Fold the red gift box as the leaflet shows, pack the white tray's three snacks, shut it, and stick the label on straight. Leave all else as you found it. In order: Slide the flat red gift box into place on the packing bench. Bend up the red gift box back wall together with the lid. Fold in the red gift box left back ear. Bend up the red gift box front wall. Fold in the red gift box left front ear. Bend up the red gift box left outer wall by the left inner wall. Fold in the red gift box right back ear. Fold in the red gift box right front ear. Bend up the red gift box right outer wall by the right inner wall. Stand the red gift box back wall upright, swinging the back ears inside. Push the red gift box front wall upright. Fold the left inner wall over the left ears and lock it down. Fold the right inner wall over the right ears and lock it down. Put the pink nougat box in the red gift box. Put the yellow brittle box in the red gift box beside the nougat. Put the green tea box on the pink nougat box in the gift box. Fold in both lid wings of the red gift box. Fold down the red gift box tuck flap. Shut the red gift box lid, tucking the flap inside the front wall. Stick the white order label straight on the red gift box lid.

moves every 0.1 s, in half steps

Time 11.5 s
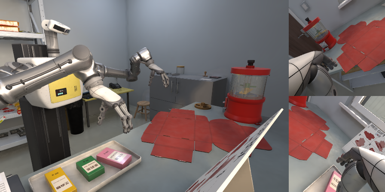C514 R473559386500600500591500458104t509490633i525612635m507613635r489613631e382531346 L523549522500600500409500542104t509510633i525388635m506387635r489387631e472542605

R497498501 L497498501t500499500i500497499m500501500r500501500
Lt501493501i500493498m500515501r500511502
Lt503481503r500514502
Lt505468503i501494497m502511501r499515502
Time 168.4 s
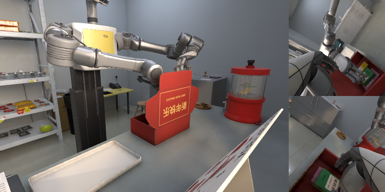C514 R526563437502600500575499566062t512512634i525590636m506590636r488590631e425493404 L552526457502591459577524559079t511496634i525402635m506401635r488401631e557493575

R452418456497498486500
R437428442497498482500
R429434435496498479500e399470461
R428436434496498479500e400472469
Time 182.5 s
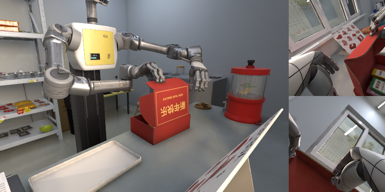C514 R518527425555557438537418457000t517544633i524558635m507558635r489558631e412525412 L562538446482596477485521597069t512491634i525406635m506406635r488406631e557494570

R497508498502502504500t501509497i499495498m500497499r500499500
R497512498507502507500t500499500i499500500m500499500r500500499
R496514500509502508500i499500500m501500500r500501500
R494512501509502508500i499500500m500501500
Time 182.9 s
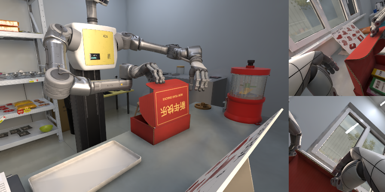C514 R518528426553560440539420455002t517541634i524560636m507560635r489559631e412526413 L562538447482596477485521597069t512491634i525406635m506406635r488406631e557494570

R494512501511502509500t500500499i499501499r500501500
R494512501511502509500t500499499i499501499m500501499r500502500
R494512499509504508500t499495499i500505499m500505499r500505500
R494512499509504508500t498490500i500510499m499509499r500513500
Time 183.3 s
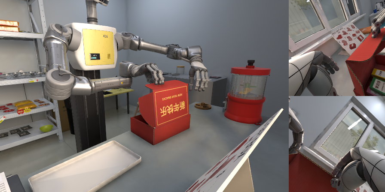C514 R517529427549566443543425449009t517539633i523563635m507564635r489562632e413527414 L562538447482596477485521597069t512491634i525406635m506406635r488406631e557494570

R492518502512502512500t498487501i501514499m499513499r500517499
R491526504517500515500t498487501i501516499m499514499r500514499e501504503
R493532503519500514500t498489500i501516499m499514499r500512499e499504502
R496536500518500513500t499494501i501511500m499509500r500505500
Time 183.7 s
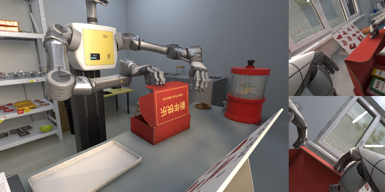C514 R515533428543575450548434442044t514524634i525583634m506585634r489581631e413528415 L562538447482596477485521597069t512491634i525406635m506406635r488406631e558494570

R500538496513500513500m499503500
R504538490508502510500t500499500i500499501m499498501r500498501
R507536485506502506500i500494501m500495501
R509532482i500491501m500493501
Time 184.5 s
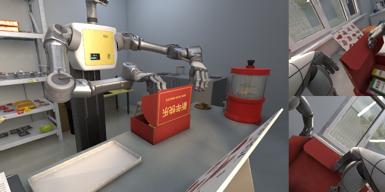C514 R517543425538580454551441438043t514521634i525579635m507581635r489582632e412530416 L562538446482596477485521597069t512491634i525406635m506406635r488406631e558494570

Rt500498500i500500501m500501500r500501500
R491484506t499495500i500506500m500505500r500505500e505490496
R482458517t499492500i500511500m500508500r500508500e509486494
R480434521507500504500t498490500i500516499m500510500r500510500e517480492
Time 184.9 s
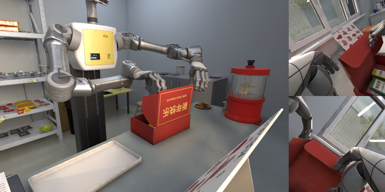C514 R516539427538581455552441438052t513516634i525583636m507586635r489586632e412529415 L562538446482596477485521597069t512491634i525406635m506406635r488406631e557494570

R482422515513498510500t499492500i500516499m500508500r500508500e525472490
R482428496517490515500i500507500m500506500e505464477
R479444473518480513500i500500501m500502500e469460459
R476458455518472509500e439458451
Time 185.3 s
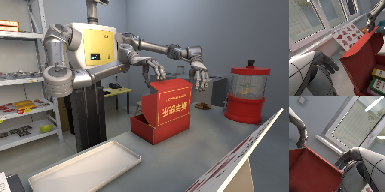C514 R512526427533588466561453436070t512509634i525596635m507594635r489594632e412522410 L562538447482596477485521597069t512491634i525406635m506406635r488406631e558494570

R475466449516470505500i500498500e423458450
R473470448516468505500
R474474447516468505500
R477484439516468505500
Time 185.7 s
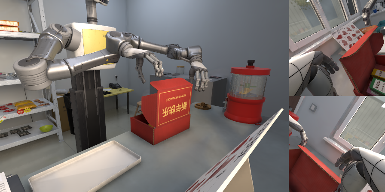C514 R507520417534593485576463447069t512508634i525594635m507594635r489594632e395512400 L562538446482596477485521597069t512491634i525406635m506406635r488406631e557494570

R479496428517468506500
R480510417516470508500
R481522406516470508500
R483538410515474507500
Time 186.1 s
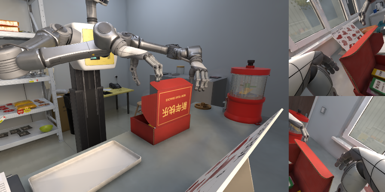C514 R503522401530595504589474463069t512508634i525594635m507594635r489594632e380502395 L562538446483596477485521597069t512491634i525406635m506406635r488406631e557494571

R485556425514478504500
R491570454508486502500
R494574482
R498552499
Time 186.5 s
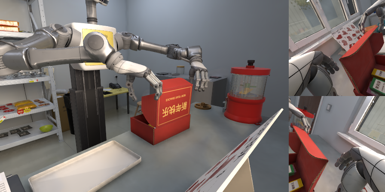C514 R501535390526596513593478472069t512508634i525594635m507594635r489594632e376501395 L562538446483596477485520597069t512491634i525406635m506406635r488406631e558494570

R498522503500502500500e503508502
Re506496499
hold
hold
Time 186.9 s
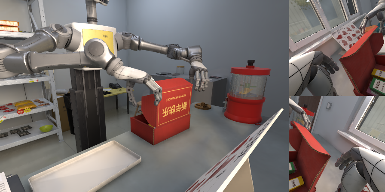C514 R501538390526596513593478471069t512508634i525594635m507594635r489594632e376502395 L562538446483596477485521597069t512491634i525406635m506406635r488406631e557494570

hold
hold
R501498503
hold
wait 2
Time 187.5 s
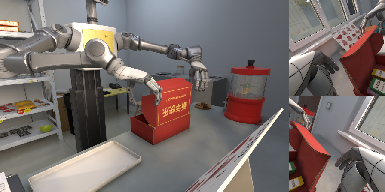C514 R502538391526596513593478471069t512508634i525594635m507594635r489594632e376502395 L562538446482596477485520597069t512491634i525406635m506406635r488406631e557494570

R513498525498500499500 L483498478497504498500
R525500546497500498500 L470500458495506497500
R532502550 L460502459495504497500
R531502545 L455502470
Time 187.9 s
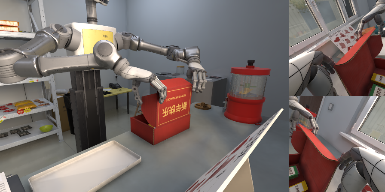C514 R506539397527596512593477471069t512508634i525594635m507594635r489594632e380506397 L557539439483595475488523597069t512491634i525406635m506406635r488406631e557496565

R529500544 L454500476498502499500
R526502542500498500500 L455502482500504500500
R517506537502486501500 L460504489502514501500e501490472
R505510534503474502500 L463510499503524502500
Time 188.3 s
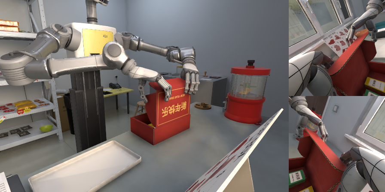C514 R512540407525596514595478477070t512508634i525594635m507594635r489594632e387509398 L547540435482596477495522597070t512492634i525406635m506406635r488406631e556498560

R488516535503474499500 L467516515501524503500
R475524536501482494500 L467524531496520502500
R469532539499488490500i501499500 L466530540492514502500
R467538538498492487500i501498500 L469536539487508502500i500501500
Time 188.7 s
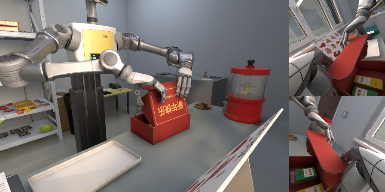C514 R507545414528594517596473489071t511507634i525595635m507594635r489594632e382510398 L540546441477594476508526596071t511493634i525405635m506406635r488406631e556498564

R470544533499492486500 L473542535485506502500t500498500
R472548527499494483500t500502500 L477548533482506503500
R473546525499496483500i500497500 L480548532483504501500i500502500
R473542525501498484500 L480542532485502502500
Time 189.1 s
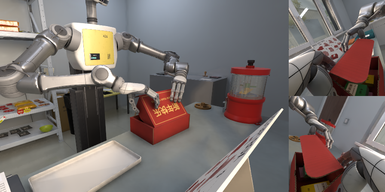C514 R502555420539591518592462493070t512508634i525595635m507594635r489594632e372521404 L536555448475591465511538592070t512492634i525405635m506406635r488406631e553507574

R482526517 L486524522
R491510506499500497500t500502501 L495510509497500501500i500503500
Li500504500
Ri499497501
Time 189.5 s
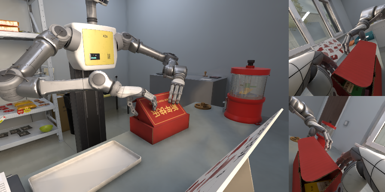C514 R500557421541589518591459493070t512508634i525594635m507594635r489594632e369526407 L535557449475589463511541591070t512492634i525406635m506406635r488406631e552510578

Lt500498500
Rt500502500i500496500m500499500r500497500 Li500503501
R499500502t500501500i500498500r500499500 L503500495
Rt500499500i500500499m500501500r500501500 L514504485
R488488497498502503500i500501500 L518508478i500503500
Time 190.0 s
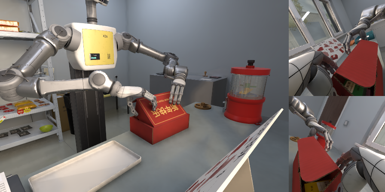C514 R500557421541589518591459493069t512508634i525594635m507593635r489593632e369526407 L536558448475589463510540591068t512492634i525408636m506406635r488406631e552509576

R468468492492504509500t500499500i500501500m500502500r500502500 L514510481i500501500
R458448495489510517500t500499500i500501500m500502500r500502500 L506512490i500499500
R466436510491516523500 L501514498i500498500
R482436522491522525500m500502500r500503500 L499514502
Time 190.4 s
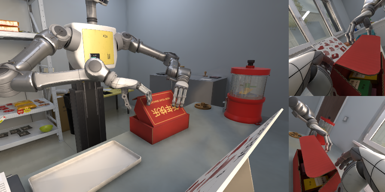C514 R493548420532594510594469489073t511507635i525596635m507596635r489595632e367520404 L539560445475589463510541591069t512491634i525406636m506406635r488406631e553509573

R492438528494526525500t500499499i500501500e556470478 L499510502
R507452537495528523500t500498499 Li500502500
R523470550495530520500 Lt500500501i500503500
R539488559494530517500t500499500 Li500504500
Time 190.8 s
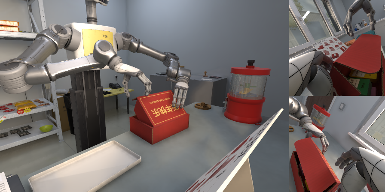C514 R494539427518598501594484470075t511505634i525597635m507597635r489598632e382517401 L539561445475589463510541591069t512491634i525404635m506406635r488406631e552510572

R549502565495532516500
R552514560496530514500 Li500504500
R552524546498522511500 Lt500498500i500503500m500501500r500503500
R539522529500514504500 Lt500495499i499505500m500502500r500505500
